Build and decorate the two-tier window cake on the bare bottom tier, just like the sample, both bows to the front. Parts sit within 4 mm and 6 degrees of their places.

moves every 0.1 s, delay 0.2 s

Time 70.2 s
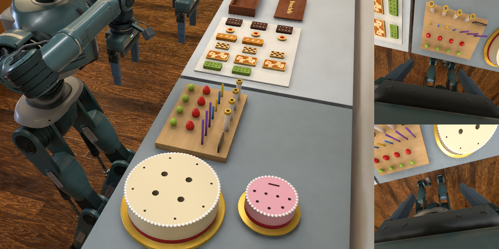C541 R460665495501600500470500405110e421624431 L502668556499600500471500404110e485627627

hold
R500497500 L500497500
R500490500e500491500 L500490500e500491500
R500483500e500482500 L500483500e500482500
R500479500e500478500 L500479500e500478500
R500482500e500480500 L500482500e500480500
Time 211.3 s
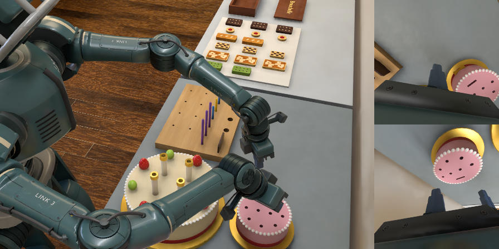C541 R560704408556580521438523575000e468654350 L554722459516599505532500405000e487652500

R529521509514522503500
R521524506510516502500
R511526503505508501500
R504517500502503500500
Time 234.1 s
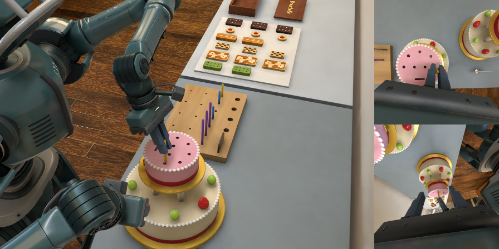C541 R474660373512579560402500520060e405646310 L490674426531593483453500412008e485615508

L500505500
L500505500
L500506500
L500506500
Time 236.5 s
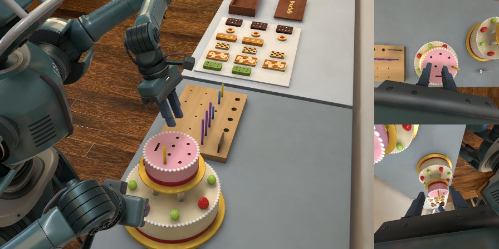C541 R474660373512579560402500520060e405647310 L496666445532593484455500411027e481616526

L517518547e480520542
L517519548500498500500e476519540
L516518547500498500500
L516519547501498501500
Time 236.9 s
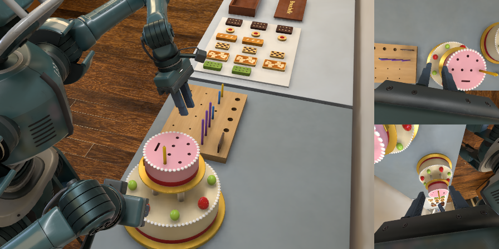C541 R474659373512579560402500520060e405646310 L503674465532594485457500410027e474625545

L517519548501498500500
L517518547501498500500
L517519547501498500500
L517519547500498500500
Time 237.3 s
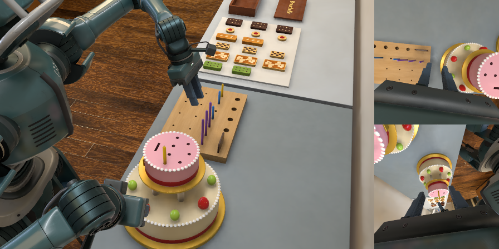C541 R474660373512579560402500520060e405646310 L510683486532594486459500409027e463635559

L517519548500497500500
L517518548
L516519547501498500500
L516523545
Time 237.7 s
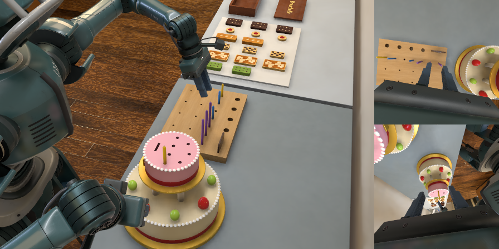C541 R474660373512579560402500520060e405646310 L517691506532594487462500407027e451643568

L514529541500498500500
L511537532
L508542523501499500500
L505539513
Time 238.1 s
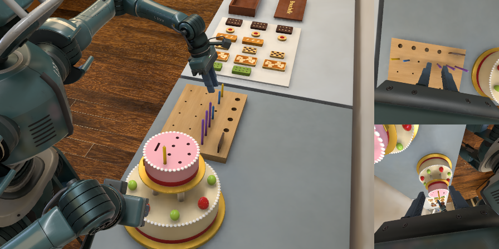C541 R474660373512579560402500520060e405646310 L523702524532594487464499407027e443647572

L502530504
L500517501
hold
hold
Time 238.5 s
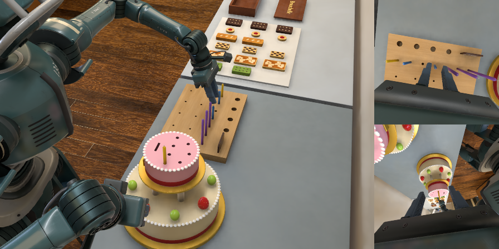C541 R474660373512579560402500520060e405646310 L525717529532594488465500406027e444649572

hold
L500500499
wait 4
L500507500e502498500
L499515500e503499500
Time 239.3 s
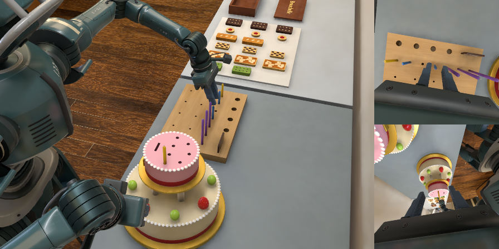C541 R474660373512579560402500520060e405646310 L525717529532594488465500406027e444649571

L499523500e505501499
L499527499e507503498
L500523499e507502497
L500516500e505501498
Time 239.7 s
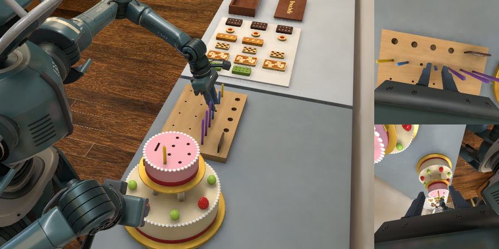C541 R474660373512579560402500520060e405646310 L524725529532594488465500406027e445649571

L500508500
hold
L500500500
L500500500499500500480
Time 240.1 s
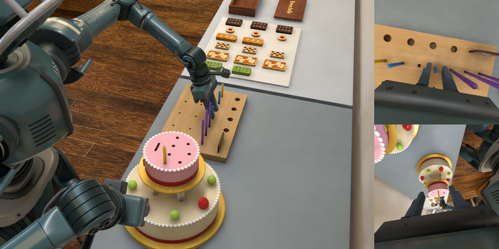C541 R474660373512579560402500520060e405646310 L524731529532594488465500406027e448650570

hold
hold
hold
hold
hold
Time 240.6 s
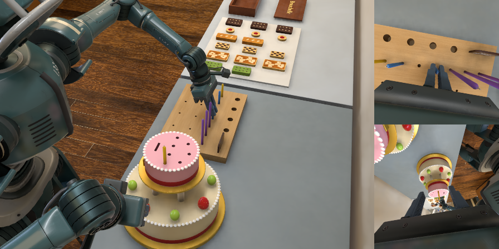C541 R474660373512579560402500520060e405646310 L524731529532594488465500406008e448650570

L500500500500500500497
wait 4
L500492500
L500482500
L500473500
L499467499
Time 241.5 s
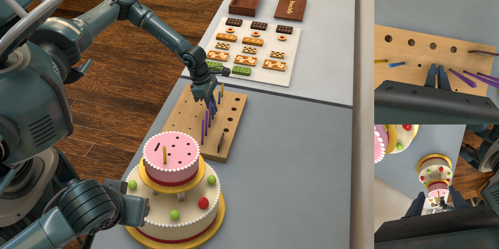C541 R474660373512579560402500520060e405646310 L525728529532594488465500406007e447650570

L499458496
L498452492500501500500
L496450488
L494451482500502500500
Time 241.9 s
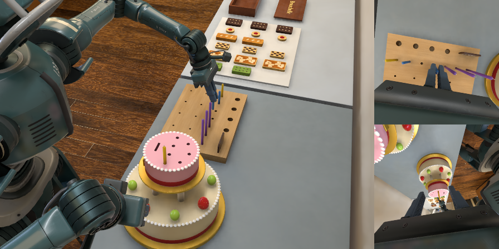C541 R474660373512579560402500520060e405646310 L524713528532594488465500406007e443648572

L492454476500503500500
L490458470500503500500
L488463464500504500500
L486468460500504500500e517486491
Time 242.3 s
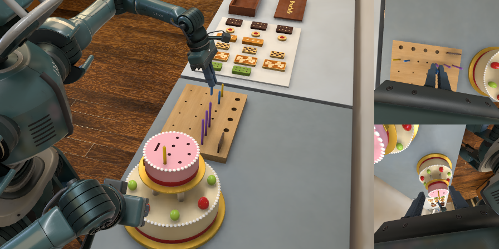C541 R474660373512579560402500520060e405646310 L521692519532594487462500408007e444646572

L485474456500505500500e519482489
L484478454500505500500
L483482452499505501500
L483486451499506501500
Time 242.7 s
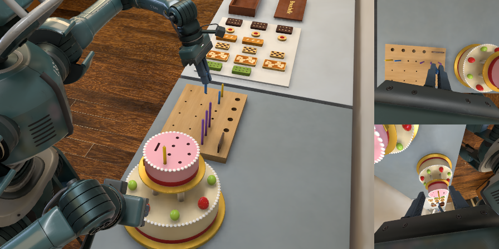C541 R474660373512579560402500520060e405646310 L515679502531594485455501411007e451640568

L483487451499506500500
L482488450500505500500e526480475
L483487450500505500500e525477472
L483487451499506500500e523478469
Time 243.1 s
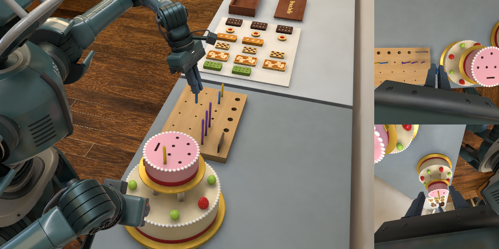C541 R474660373512579560402500520060e405646310 L508672481530594482449500414007e462633560

L483488451499506500500
L482488450499506500500
L482487450499505500500
L483488451500505500500
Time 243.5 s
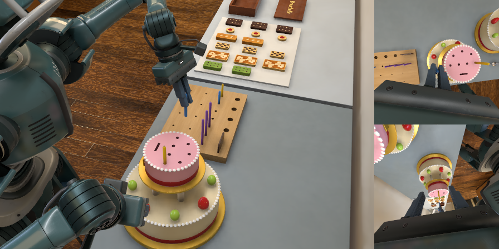C541 R474660373512579560402500520060e405646310 L501667459528594480442500419007e472624546

L483497453500505500500e514484458
L485508458499505500500e511490462
L491518473
L496523489499502500500
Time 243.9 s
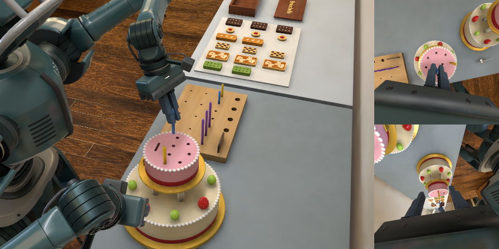C541 R474660373512579560402500520060e405646310 L494664438527594478436500423007e480616527

L499517498
hold
hold
hold
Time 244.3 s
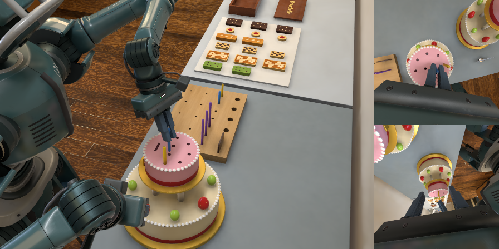C541 R474660373512579560402500520060e405646310 L492671433526593476434499425007e483617521

hold
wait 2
L500502500
L500504500
L500505500
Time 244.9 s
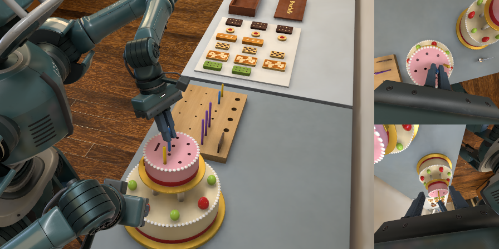C541 R474660373512579560402500520060e405646310 L492671433526593476434499425007e483618521

L500506500
L499506500
L499506501
L500505501
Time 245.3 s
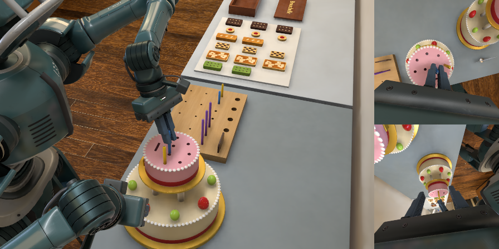C541 R474660373512579560402500520060e405646310 L492674433526593476434499425007e484618521

L500505500
L500505500
L500506500
L500505500
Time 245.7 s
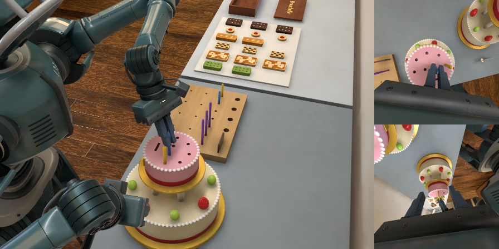C541 R474660373512579560402500520060e405646310 L492676434526593476434499425007e484619521

L500505500
L500505500
L500504500
hold
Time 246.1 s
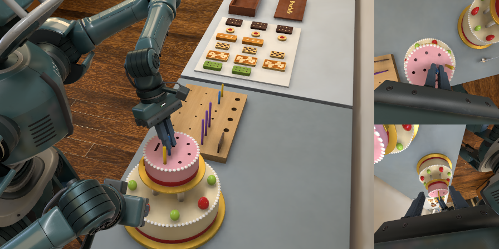C541 R474660373512579560402500520060e405646310 L492678434526593476434499425007e485621521

hold
hold
L500500500500500500509
hold
hold
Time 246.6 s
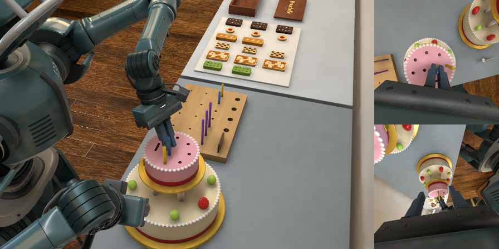C541 R474660373512579560402500520060e405646310 L492679434526593476434499425007e485621521

hold
L500496500500500500506
L500485500
L500473500
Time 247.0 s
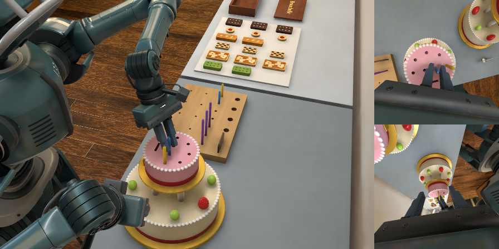C541 R474660373512579560402500520060e405646310 L492679434526593476434499425016e485621521

L500463500
L502464506500499500504e490484506
L508478522500496500500
L514494538500493500500
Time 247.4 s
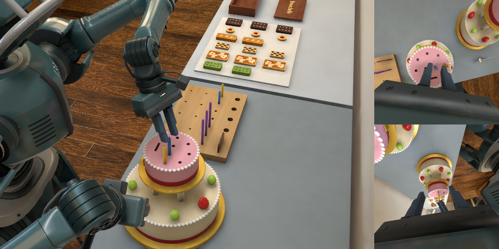C541 R474660373512579560402500520060e405646310 L492668434526593476434499425022e483617521

L517509547500491500500
L518518550501490500500
L517521549501490500500e483518540
L517520549500490500500e480520539
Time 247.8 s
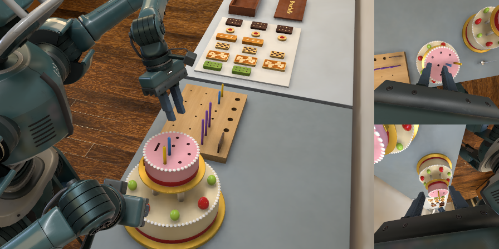C541 R474660373512579560402500520060e405647310 L497664448528593478441499419026e478618534

L517520550500490500500e477521538
L518521551501490500500e476521534
L517520549501491500500
L517520549501491500500
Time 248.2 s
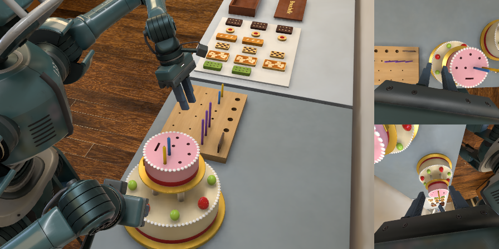C541 R474660373512579560402500520060e405646310 L504673469531593483454499411026e469627551

L517520550501490500500
L518520550500490500500
L518520550500490500500
L517520550501490500500
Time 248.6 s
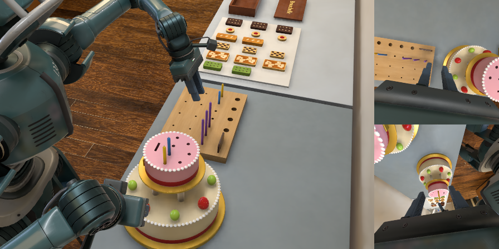C541 R474660373512579560402500520060e405646310 L511682490533594488467500406026e458636563

L516520549501490500500
L517519549500490500500
L517519549500491500500
L517520550501491500500
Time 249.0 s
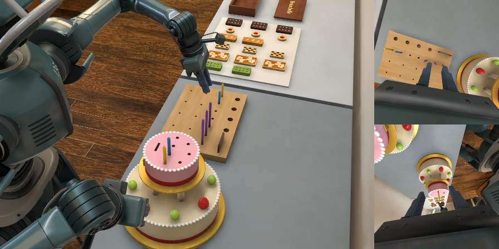C541 R474660373512579560402500520060e405646310 L518691512534594493481500402026e448643570

L517520550501490500500
L517520549500490500500
L516520549500491500500
L516520549501491500500
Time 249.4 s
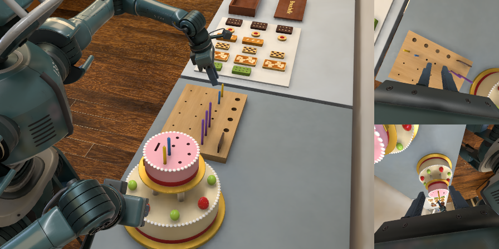C541 R474660373512579560402500520060e405646310 L525700534534594498495500400026e442647572

L516521549501490500500
L514523541500491500500
Re500500501 L509526526500495499500e507499497
L504523511501498499500
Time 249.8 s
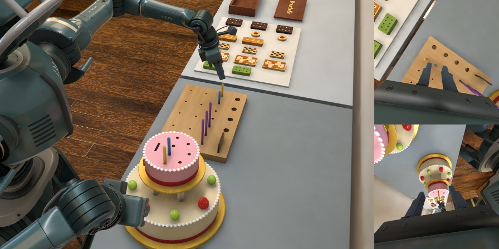C541 R474660373512579560402500520060e405646310 L532709555534594503509500400026e442648572

L501512503
hold
hold
hold
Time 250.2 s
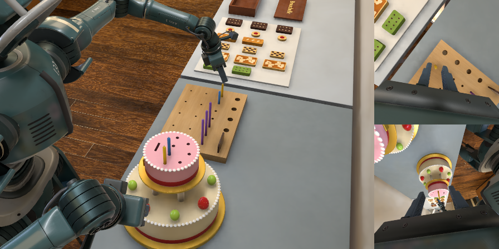C541 R474660373512579560402500520060e405646310 L534717562534594505514500401026e444648571

hold
L500500499
L501500499
hold
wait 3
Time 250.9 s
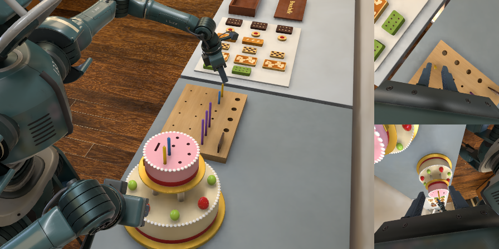C541 R474660373512579560402500520060e405646310 L535717562534594505514500401026e444648571

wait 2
L499507499
L499515499
L500523499
L500527500
L499524500
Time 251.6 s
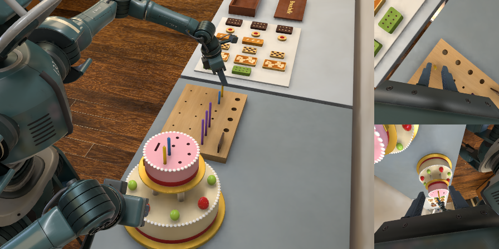C541 R474660373512579560402500520060e405646310 L534721562534594505514500401026e445648571

L499517500
L500508500
L500502500
hold
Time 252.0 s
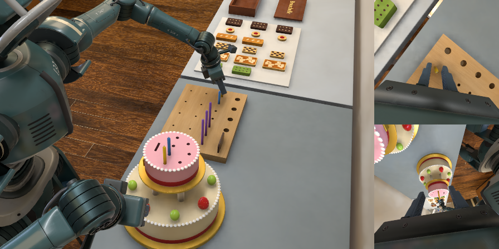C541 R474660373512579560402500520060e405646310 L534730562534594505514501401026e448650570

L500500500500500500481
L500500500
hold
hold
hold
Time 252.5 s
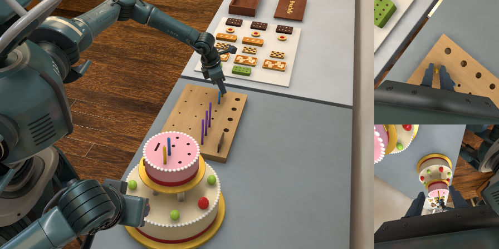C541 R474660373512579560402500520060e405646310 L534731562534594505514500401012e448650570

hold
L500500500500500500497
hold
hold
hold
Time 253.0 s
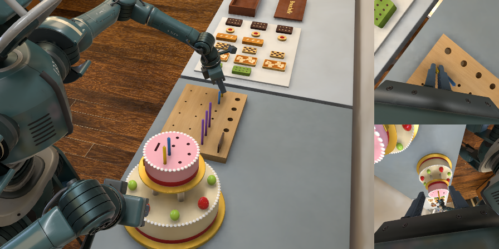C541 R474660373512579560402500520060e405646310 L534731562534594506514501401007e448650570

hold
L500492500
L500482500
L500472499
L500466497
L498459492500502500500
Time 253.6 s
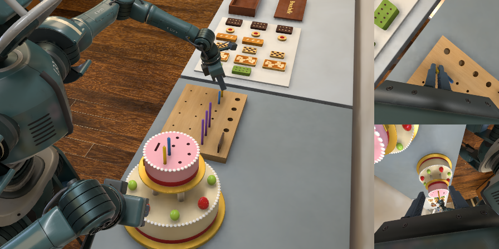C541 R474660373512579560402500520060e405646310 L534726562534594505514501401007e447649570

L495454485500503500500
L492455475500505500500
L489462467500506500500
L487470459500508500500
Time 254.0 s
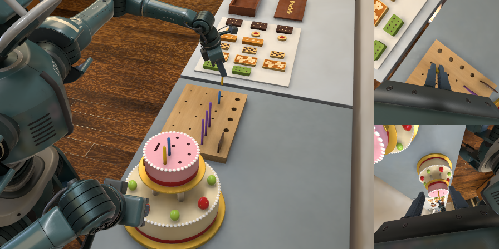C541 R474660373512579560402500520060e405646310 L533707557535594504511500401007e442648572

L485477455500509500500
L484482452500509501500
L484484451499510501500
L484485450499510500500
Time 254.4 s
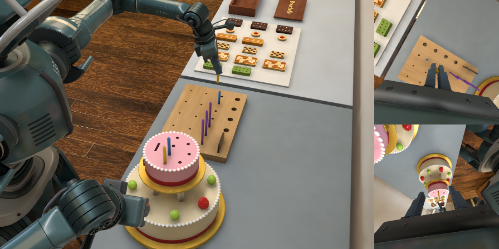C541 R474660373512579560402500520060e405646310 L527695539535594501499501400007e441647573

L483485450499510500500
L483485450500510500500e516491492
L483485450500510500500e519487490
L483485450500510500500
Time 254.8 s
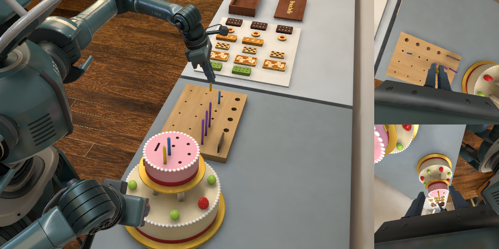C541 R474660373512579560402500520060e405646310 L520688517535594495484500401007e445645571

L483486450499510501500
L483486451499510501500
L483485450499510500500
L483484450499510500500
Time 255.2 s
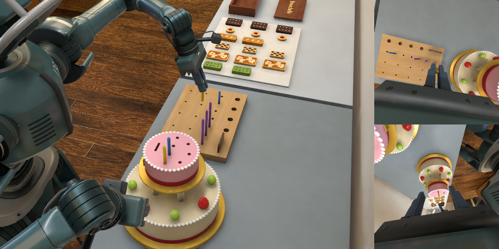C541 R474660373512579560402500520060e405647310 L513682496533594490470500405007e455640566

L483485451500510500500
L483485451500510500500e527481470
L483485450500510500500e526480467
L483485450499509500500e524481464
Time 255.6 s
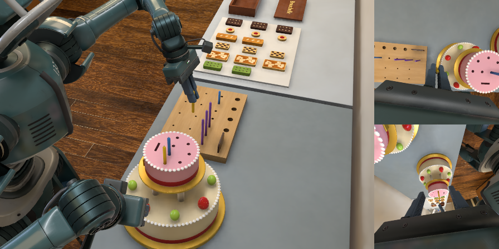C541 R474660373512579560402500520060e405647310 L506675475532594485456501410007e467634556

L483485450499509500500
L483486451499510500500
L483489454500510500500
L488502468500507500500
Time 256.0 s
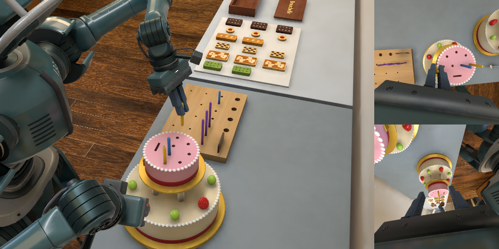C541 R474660373512579560402500520060e405646310 L499669453529594480444500417007e478626540

L494514483
L498514494499501500500
hold
hold
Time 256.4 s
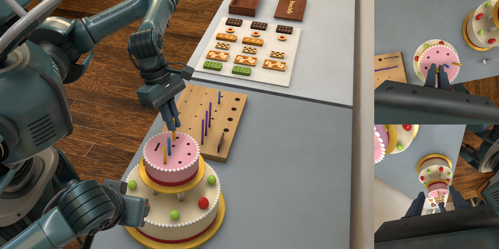C541 R474660373512579560402500520060e405646310 L494671441528594478437500422007e483623528

hold
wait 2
L501500501
hold
hold
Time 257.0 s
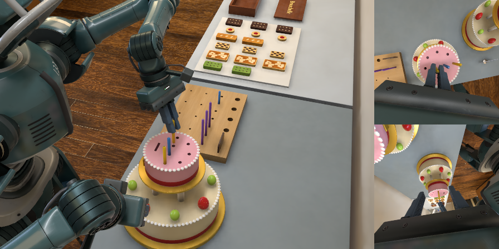C541 R474660373512579560402500520060e405646310 L494671441528593478437500422007e484624528

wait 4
L500501500
L499504500
L499506501
L500506501
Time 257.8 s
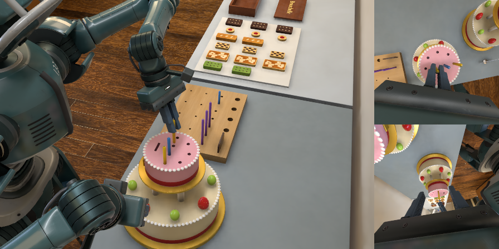C541 R474660373512579560402500520060e405646310 L494671441528593478437500422007e484624528

L500505500
L500505500
L500506500
L500506500
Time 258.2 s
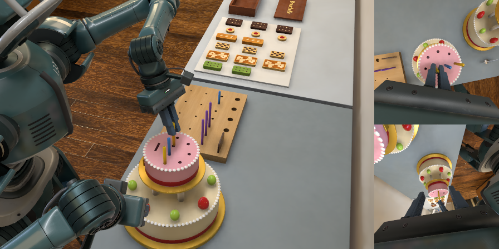C541 R474660373512579560402500520060e405646310 L494674441528593478437500422007e484625528

L500505500e500499500
L500505500e500499500
L500505500
L500506500
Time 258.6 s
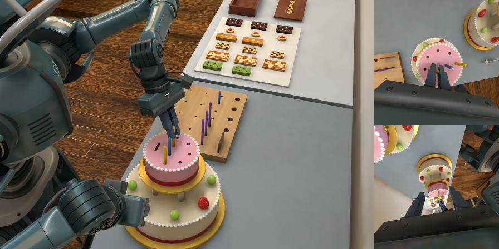C541 R474659373512579560402500520060e405646310 L494676441528593477437500422007e484626528

L500505500
L500503500
hold
hold
